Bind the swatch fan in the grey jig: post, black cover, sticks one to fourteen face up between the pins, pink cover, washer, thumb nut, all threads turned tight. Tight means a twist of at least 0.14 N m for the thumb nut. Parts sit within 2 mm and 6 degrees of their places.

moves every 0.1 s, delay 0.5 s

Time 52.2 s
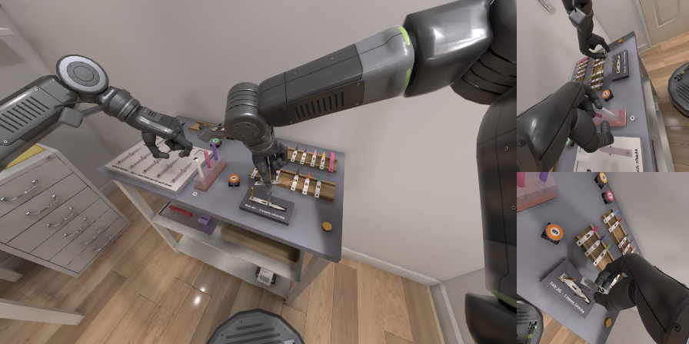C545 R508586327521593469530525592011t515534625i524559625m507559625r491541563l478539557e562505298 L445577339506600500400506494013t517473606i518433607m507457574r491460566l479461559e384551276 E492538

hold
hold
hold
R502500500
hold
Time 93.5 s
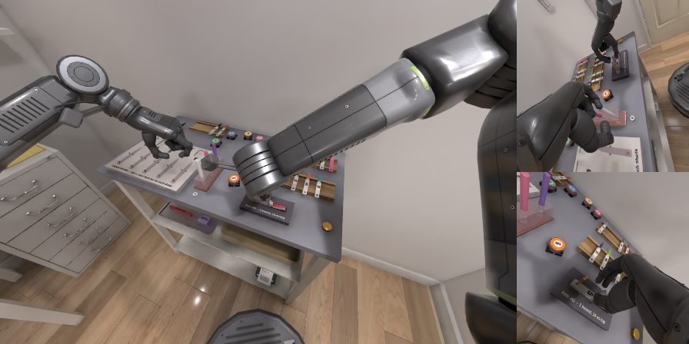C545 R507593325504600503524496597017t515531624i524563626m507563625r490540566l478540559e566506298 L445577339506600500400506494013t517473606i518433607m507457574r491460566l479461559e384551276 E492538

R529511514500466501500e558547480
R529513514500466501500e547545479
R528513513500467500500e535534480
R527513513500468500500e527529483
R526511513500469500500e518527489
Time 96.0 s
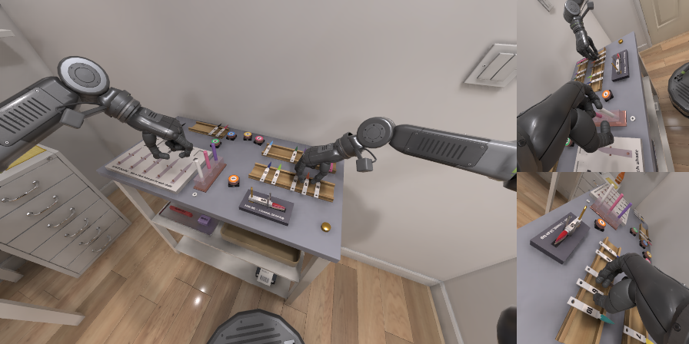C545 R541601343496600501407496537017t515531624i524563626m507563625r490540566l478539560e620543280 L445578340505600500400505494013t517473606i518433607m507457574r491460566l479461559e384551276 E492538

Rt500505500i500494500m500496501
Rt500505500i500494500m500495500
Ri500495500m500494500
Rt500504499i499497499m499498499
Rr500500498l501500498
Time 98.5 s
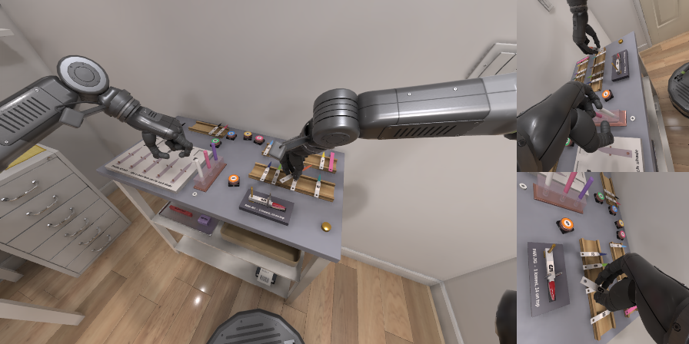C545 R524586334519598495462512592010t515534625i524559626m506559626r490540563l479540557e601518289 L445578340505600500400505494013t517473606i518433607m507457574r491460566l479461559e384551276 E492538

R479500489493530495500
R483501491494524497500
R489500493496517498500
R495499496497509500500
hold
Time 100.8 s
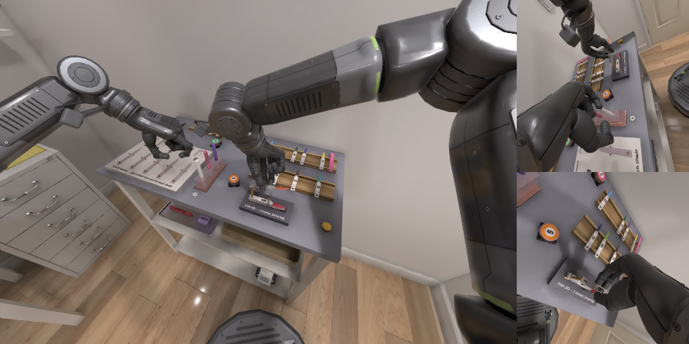C545 R505587325515591462547527584010t515534625i524559626m506559626r490540563l479540557e558508301 L445578340506600500400506494013t517473606i518433607m507457574r491460566l479461559e384551276 E492538

R500503500500502500500
R500504500500503500500e500510506
R500504500e502512507
R501504500500502500500e503512507
R501502499501501501500e502505503
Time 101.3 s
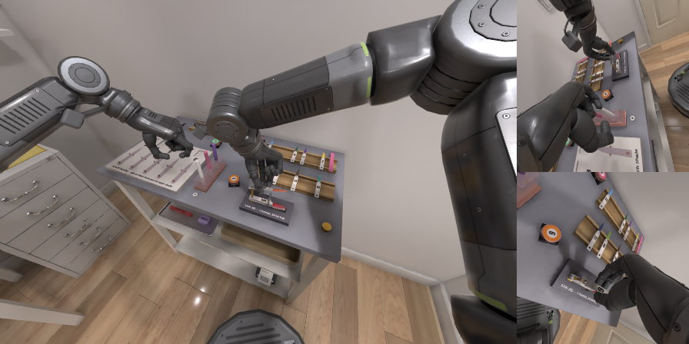C545 R504589325514592462548527583010t515534625i524559626m506559626r490540563l479540557e557509302 L445578340506600500400506494013t517473606i518433607m507457574r491460566l479461559e384551276 E492538

R502501498503500502500e504502501
R503501497509497504500
R504502496514496507500
R504503496515496511500
R505504496513497513500
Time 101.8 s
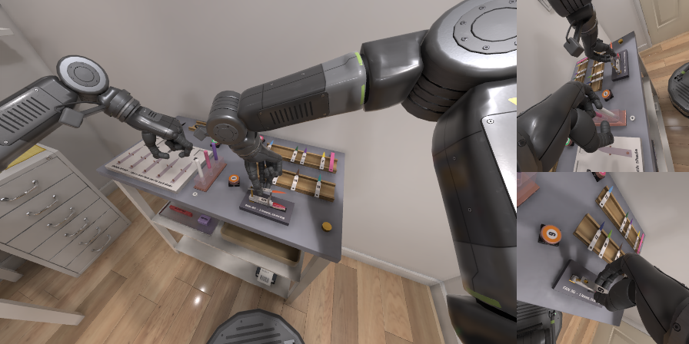C545 R504591325513591462551527582010t515534625i524559626m506559626r490540563l479540557e557513304 L445578339506600500400506494013t517473606i518433607m507457574r491460566l479461559e384551276 E492538

R504504497510498511500
R503503497507498507500
R502502498505497504500
R502502499504497502500
R501502499506497500500
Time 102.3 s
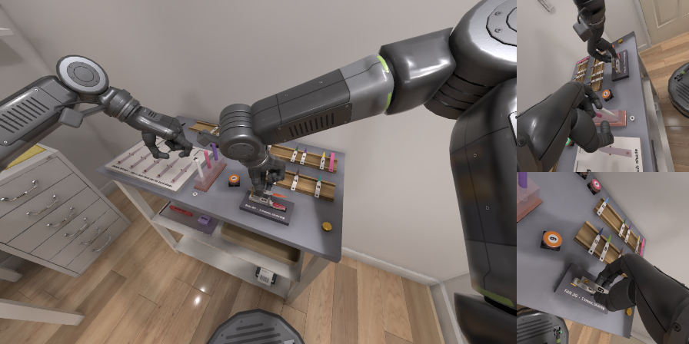C545 R504593325505598478545517588010t515534625i524559626m506559626r490540563l479540557e563511302 L445577339506600500400506494013t517473606i518433607m507457574r491460566l479461559e384551276 E492538

R500502498508498498500
R500502497511499496500
R500504496511500495500e477494499
R500507497508501496500e479496500
R500510498
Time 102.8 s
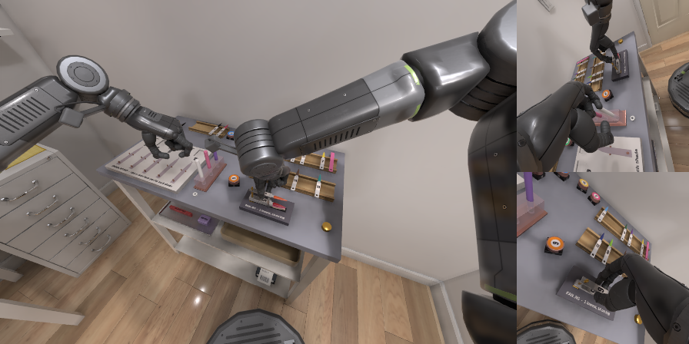C545 R505595324496599489540512591010t515534625i524559626m506559626r490540563l479540557e569511301 L445578340506600500400506494013t517473606i518433607m507457574r491460566l479461559e384551276 E492538

R501513499
R502513499500500501500
R501508499
hold
hold
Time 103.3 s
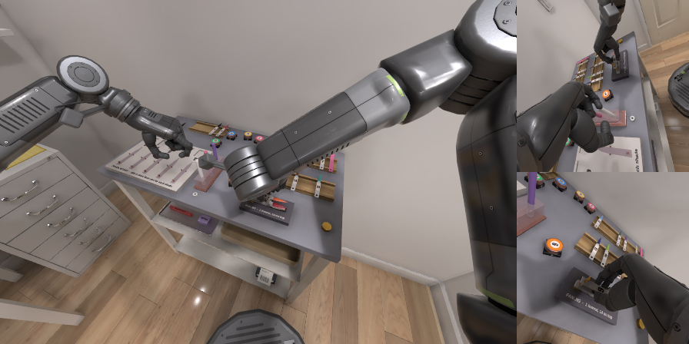C545 R505597324502600503539496592010t515534625i524559626m506560626r490540563l479540557e562509301 L445578340506600500400506494013t517473606i518433607m507457574r491460566l479461559e384551276 E492538

R501499499
hold
Rt500502500i500499500m500499500l500500499
Rt500499500i500499500m500499500l500500501
Ri500501500m500501500l500500501
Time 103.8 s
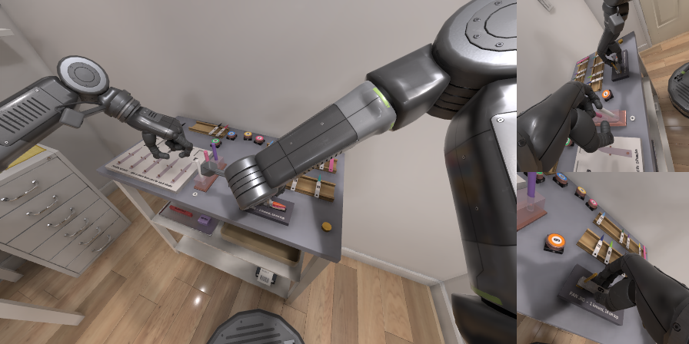C545 R505601324502600503540496592010t514534625i524559626m506560626r490540563l479540557e560512303 L445578340506600500400506494013t517473606i518433607m507457574r491460566l479461559e384551276 E492538

Rt500498500i500502500m500502500
Rt500498500i500503500m500503500
Rt500497500i500503500m500503500
Rr500500502
Rt501499499m500500499l500499501
Ri500500499r500500502
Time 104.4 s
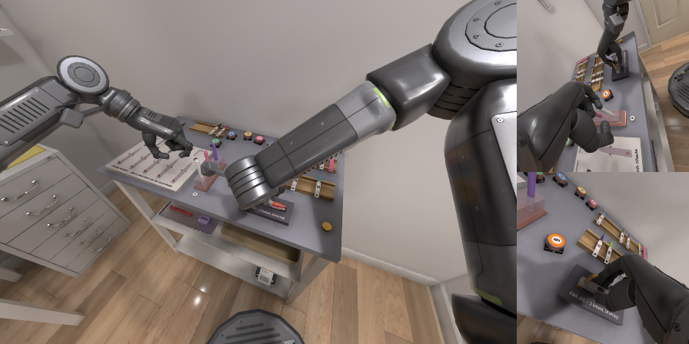C545 R505601324502600503540496592012t514533625i524559626m506560626r490540563l479540558e560512303 L445578340506600500400506494013t517473606i518433607m507457574r491460566l479461559e384551276 E492538

Rt501501500r500500502
R502493500
R503483501500499501500
R508473505500494501500l500500501
R517469512500487500500
R529472521500478500500e559494481
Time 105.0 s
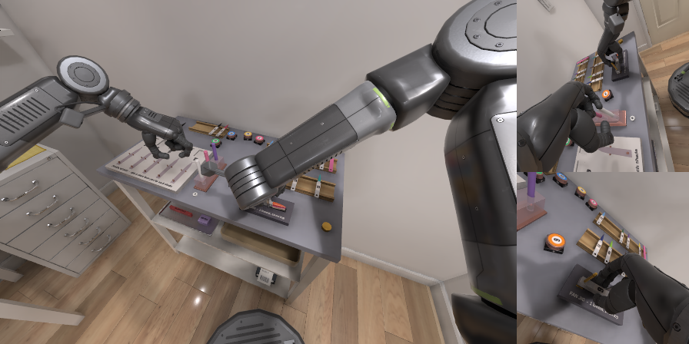C545 R505601324502600503540496592018t515530624i524563626m506563625r490540565l479539559e560512303 L445578340506600500400506494013t517473606i518433607m507457574r491460566l479461559e384551276 E492538

R538481529500472500500
R543491534500467500500
R544500535500465500500e579540480
R544506535501465500500e573551479
R544511534500465500500e560553479
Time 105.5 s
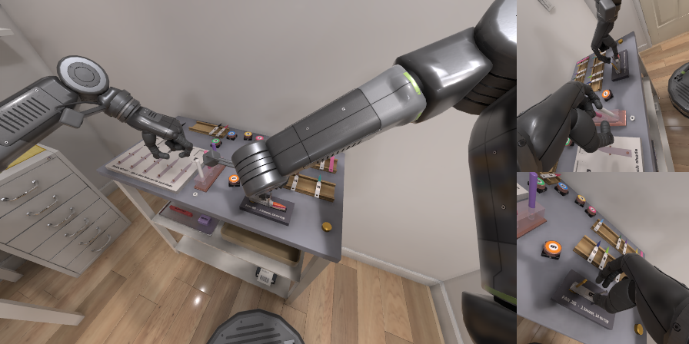C545 R509592327501600503530496595017t515531625i524563625m506563625r490540566l478539560e574508298 L445578340506600500400506494013t517473606i518433607m507457574r491460566l479461559e384551276 E492538

R543512533500467500500e543539479
R539510531501469500500
R536509529502471500500e519527490
R534510528501472500500e513534498
R535510528501472500500e507537503 Le501501502
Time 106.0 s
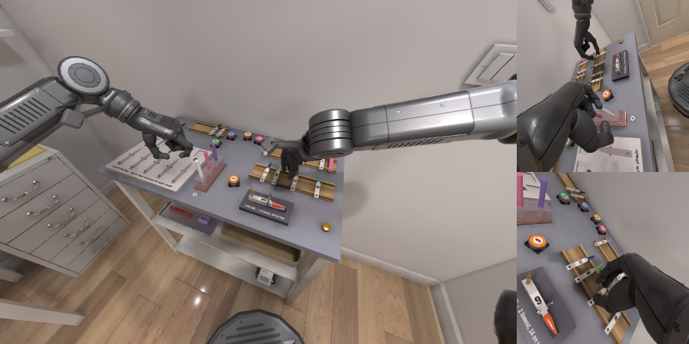C545 R526590341499600503482497598017t515531625i524563625m506563625r490540566l478539560e602520289 L445578340506600500400506494013t517473606i518433607m507457574r491460566l479461559e384551276 E492538

R536510529501471500500e500535509
R539511531501468500500e491531517
R535510528501470500500
R527508522501476500500
R516503513501485500500
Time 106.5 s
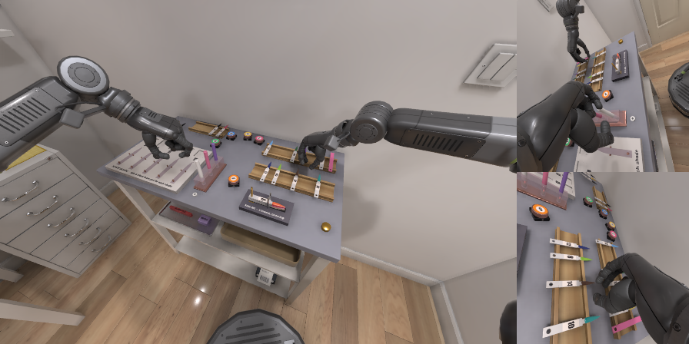C545 R544595356498600502438497578017t515531625i524563625m506563625r490540566l478539560e617536283 L445578340506600500400506494013t517473606i518433607m507457574r491460566l479461559e384551276 E492538

R507500506
hold
hold
hold
hold
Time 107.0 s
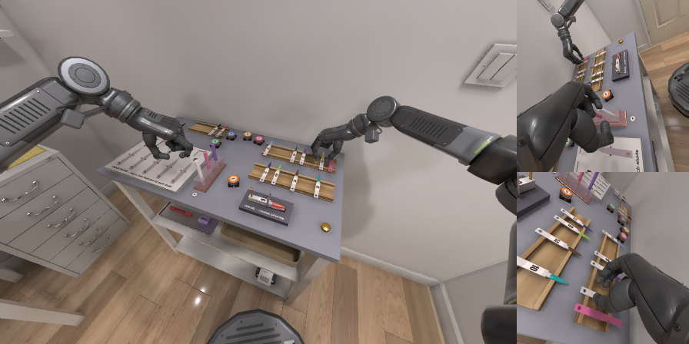C545 R561601369496600501410496543017t515531625i524563625m506563625r490540566l478539560e613549289 L445578340505600500400505494013t517473606i518433607m507457574r491460566l479461559e384551276 E492538

hold
R499498498
R498498498
hold
hold
hold
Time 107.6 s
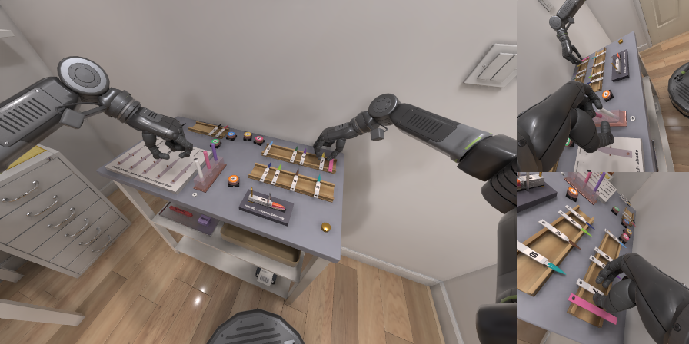C545 R563601371496600501407496537017t515531625i524563625m506563625r490540566l478539560e611550291 L445578340505600500400505494013t517473606i518433607m507457574r491460566l479461559e384551276 E492538

R499504499
R499509499500499500500
R499512499
R500510499
R500507498
R500504499t500504499i500498500m500498500
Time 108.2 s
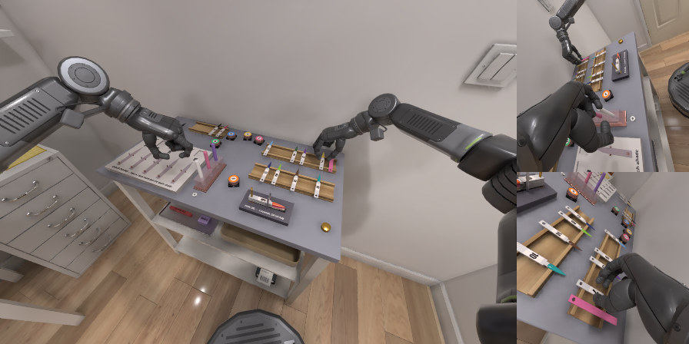C545 R562601371496600501407496537017t515531625i524563625m506563625r490540566l478539560e611550291 L445578340505600500400505494013t517473606i518433607m507457574r491460566l479461559e384551276 E492538

R499501499t500506499i500496500m500496500
R499500499t500505500i500496500m500496500
Rt500499500i500496500m500495500
Rt500502499i500500499m500499499r500500499l501500499
Ri499500500r500500498l501501498
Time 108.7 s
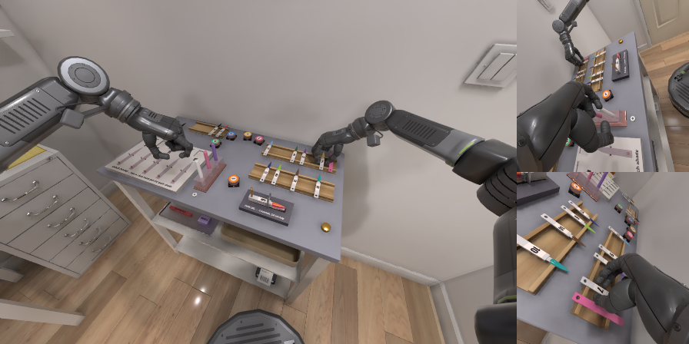C545 R562606371496600501407496537017t515531625i524562625m506563625r490540566l478539560e611552291 L445578340505600500400505494013t517473606i518433607m507457574r491460566l479461559e384551276 E492538

Rm500501500
R500494499r500501498l500500498
R500489499
R500483499
R498481498501501499500
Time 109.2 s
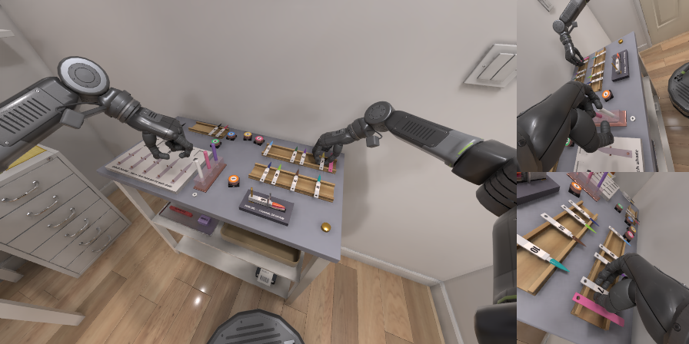C545 R562607371496600501407496537011t515533624i524559625m506559625r490540566l479539559e611553291 L445578340505600500400505494013t517473606i518433607m507457574r491460566l479461559e384551276 E492538

R493478494501505498500e504486495
R486475488501510497500
R476466479501519495500
R468462472502526493500
R461468468502531491500m500498499r500500499
